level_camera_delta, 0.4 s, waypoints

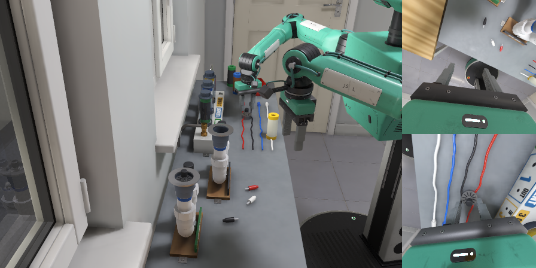R 210 774 1653, 1 100 0, -94 1 -34, 39. L 239 518 918, 1 100 0, -19 0 98, 70. Base. Camera 828, 0 48 88, 100 -1 0

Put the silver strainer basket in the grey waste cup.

R500507500500500500500 L500500500500500500500 B500500500
